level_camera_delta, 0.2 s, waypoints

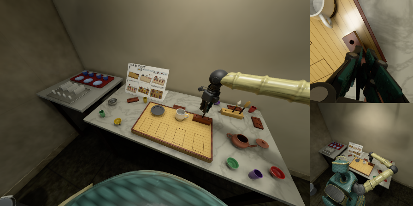R 333 496 489, 0 100 0, 92 0 38, 9. Base. Camera 654, 0 67 74, 100 0 0

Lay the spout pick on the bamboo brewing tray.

R500509500500500500491 B500500500
